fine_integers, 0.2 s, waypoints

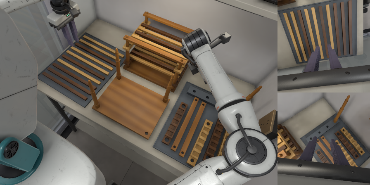R 621 -277 246, 35 -35 -87, -70 -72 0, 45. L 540 340 189, 0 0 -100, -100 4 0, 25. Base. Camera 112 -236 846, 46 23 -86, 51 -86 4
62117,-27699,24564,26525,-10787,7019,4472,54009,33984,18903,-21770,22633,-44,2453,0,0,0

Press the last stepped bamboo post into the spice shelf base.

63160,-32353,22264,27077,-9791,7165,4472,53990,33976,18894,-21766,22628,-32,2453,-1,0,-1
